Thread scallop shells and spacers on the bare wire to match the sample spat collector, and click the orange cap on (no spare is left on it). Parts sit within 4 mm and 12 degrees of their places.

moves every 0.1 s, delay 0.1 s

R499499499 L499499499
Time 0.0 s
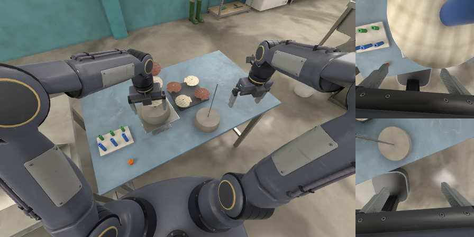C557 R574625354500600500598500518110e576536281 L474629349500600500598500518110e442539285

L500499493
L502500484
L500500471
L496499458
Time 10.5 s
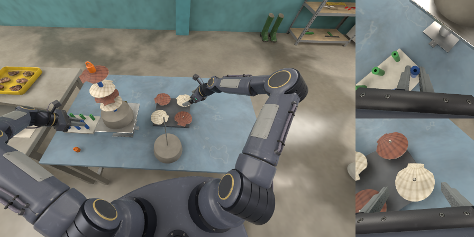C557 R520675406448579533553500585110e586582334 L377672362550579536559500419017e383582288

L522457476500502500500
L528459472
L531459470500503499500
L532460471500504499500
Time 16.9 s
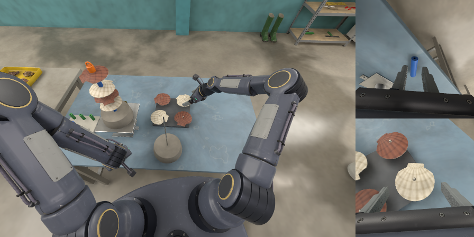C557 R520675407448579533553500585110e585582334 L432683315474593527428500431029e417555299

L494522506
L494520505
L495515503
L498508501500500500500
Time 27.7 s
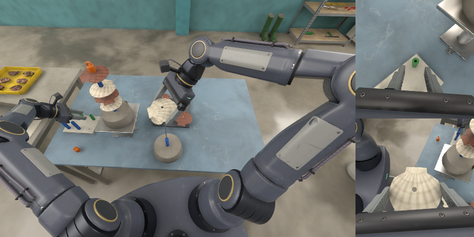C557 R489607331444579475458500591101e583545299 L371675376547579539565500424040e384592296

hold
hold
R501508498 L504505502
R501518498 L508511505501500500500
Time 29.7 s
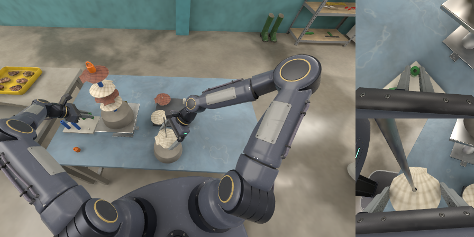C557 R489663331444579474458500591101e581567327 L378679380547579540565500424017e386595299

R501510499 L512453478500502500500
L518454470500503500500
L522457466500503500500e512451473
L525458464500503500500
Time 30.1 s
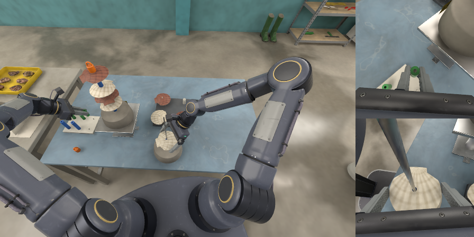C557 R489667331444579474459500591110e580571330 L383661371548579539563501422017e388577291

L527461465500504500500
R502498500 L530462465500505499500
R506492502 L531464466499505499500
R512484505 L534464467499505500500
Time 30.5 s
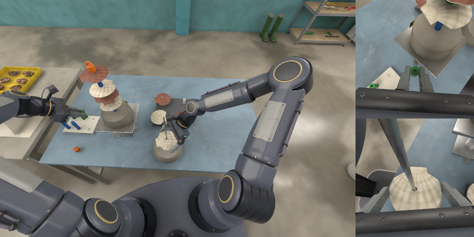C557 R489667331444579474459500591110e580571330 L392647359549579537560501420017e394558278

R520477511501502500500 L536465469500505500500
R527475519500505500500 L539465470500505500500
R530486527500511500500 L540467472500506499500
R531499535500516500500 L542468474500506499500
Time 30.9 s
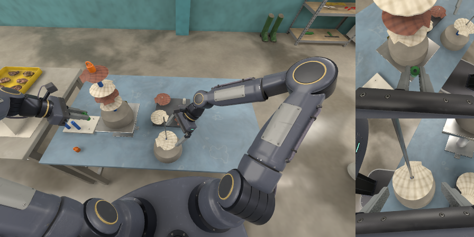C557 R498658337443579477463500593110e587566323 L408631344551579533554501416017e403545265

R531511539500519500500 L545469477500507500500
R529516541500520500500 L547470479500507500500
R525520540500519500500 L547472482499507500500
R523523541500519500500 L549473484500507499500
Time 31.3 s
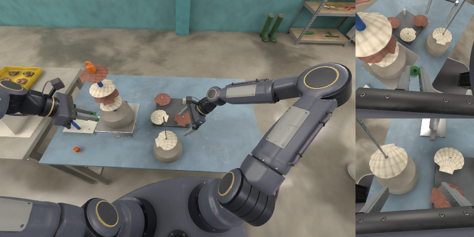C557 R510663353439579493489500599110e593567319 L426619335554579529546501411017e413538252

R519525541500519500500 L551474487500508499500
R515524538501517500500 L551476490500508500500
R509519531501514500500 L553477492500508500500
R505513521501509500500 L554478494500508500500
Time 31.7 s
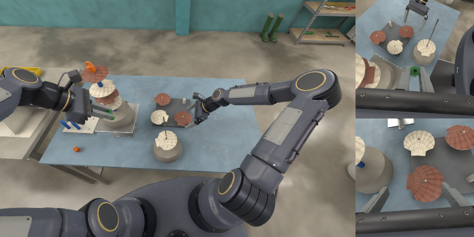C557 R517673370439578508514500599110e596574323 L447609330557579522536501407017e419535244

R502506510500505499500 L554480497500508499500
L553483500500507499500
L554487502500507499500
R500499499 L555492503500508500500
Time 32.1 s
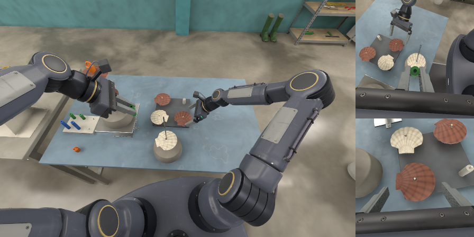C557 R518675374440579512521501598110e595577325 L469601330559579516526500403017e419535245

L552501505500508500500
L546510505501507499500
L530517503501504499500
L514518501
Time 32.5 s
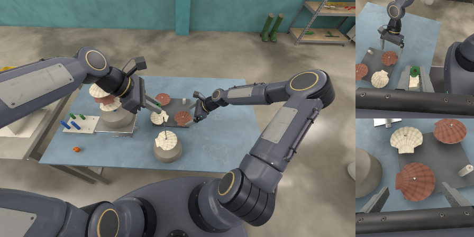C557 R518675374440579512520501598110e594577325 L490603332561579510515500401017e418536258

L503512500500500500500
hold
hold
hold
hold
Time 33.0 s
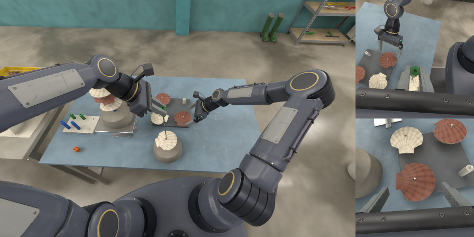C557 R518675374440579512520500598110e594577325 L492607332561579509515500401017e418537262

hold
L498499499
hold
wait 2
R495505500 L500506499
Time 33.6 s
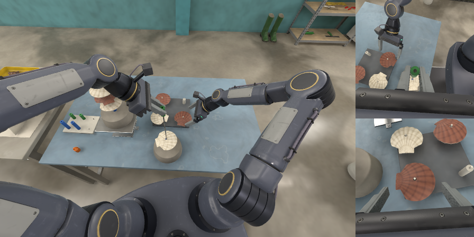C557 R518675374440579512520500598110e595577325 L491607332561579509515500401017e418537262

R489511501501500500500 L500512499
R485517502 L499516499
R484518502 L499518498
R487516502 L500526498
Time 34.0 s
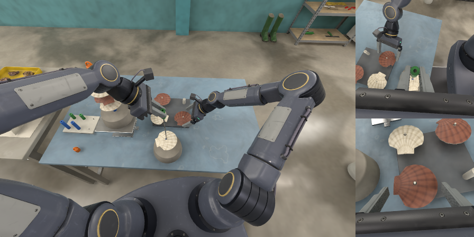C557 R514680375440579513520500598110e592580328 L491612332561579509515500401017e417537264

R490512501500500500488 L500535499
R494507501 L500543499
L499547499
L499549499
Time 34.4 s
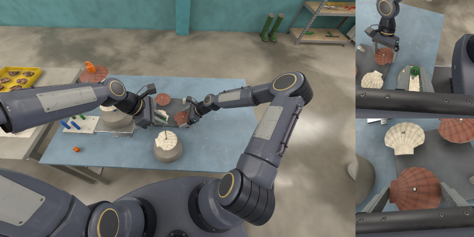C557 R510685375440579513520500598105e589584332 L491625332561579509515500401017e416540271

R500499498500500500492 L499549499
L499546499
R500499499 L499545499
L500534499
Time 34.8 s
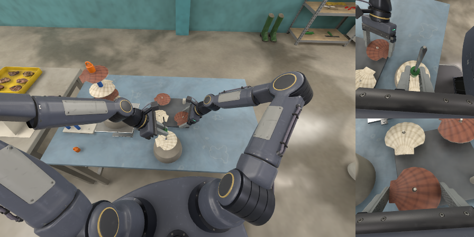C557 R510685375440579513520500598102e589584332 L491647332561579509515500401017e414547285

R500497499 L500522499500500500523
R500489499 L500511498
R500479499
R498468498500499500500
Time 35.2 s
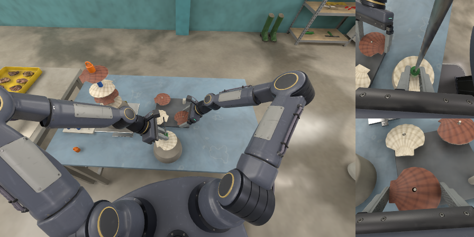C557 R510682375440579512520500598102e589583331 L491656332561579509515500401017e412554293

R495460496
R491457493500497500500
R489457491500495500500 L499498499
R488458490500494500500 L494492499
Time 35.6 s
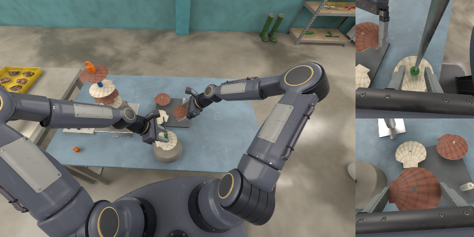C557 R508667374440579511518500598102e588572326 L491656332561579509515500401040e412554293

R488457489500494501500 L487484497
R488457488500493501500 L476477495501499500500
R490457487500492500500 L467476492501498500500
R491458486500492500500 L456485491500495500500
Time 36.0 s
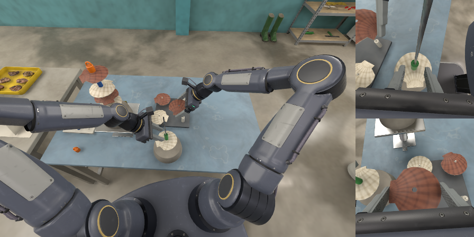C557 R503649369438579505508500600102e586563320 L484649331561579510515501401040e410550286

R491459485500492500500 L450497490499493500500
R491458484500492500500 L445503491500491500500
R491458482500491500500 L443505494500491500500
R492460480500491500500 L444505496500491500500
